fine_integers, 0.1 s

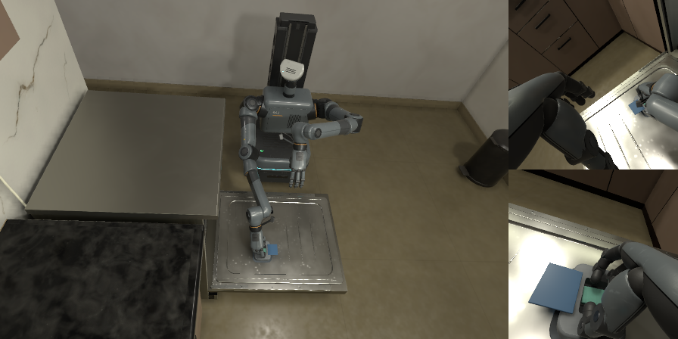R 804 -125 185, 2 34 -94, 98 -17 -5, 16, tips 18 22 107, 26 66 108, 6 44 67, -13 41 60. L 605 -23 576, 0 0 -100, -100 0 0, 96, tips 17 13 122, 29 -106 123, 6 -107 125, -18 -107 121. Camera 1538 -320 1720, -64 8 -76, 2 100 9
80351,-12465,18543,-22018,-18345,-3403,1623,1818,2223,10729,2572,6585,10770,560,4407,6705,-1333,4114,5980,60531,-2309,57622,-22209,22218,-1,9600,1685,1263,12196,2906,-10597,12349,560,-10689,12459,-1799,-10703,12099

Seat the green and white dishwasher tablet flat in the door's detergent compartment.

80415,-12475,18519,-22023,-18350,-3428,2479,1701,1837,10858,2662,7404,10932,560,4357,7344,-1333,4011,6522,60565,-2307,57574,-22217,22213,7,9600,1685,1263,12196,2906,-10597,12349,560,-10689,12459,-1799,-10703,12099
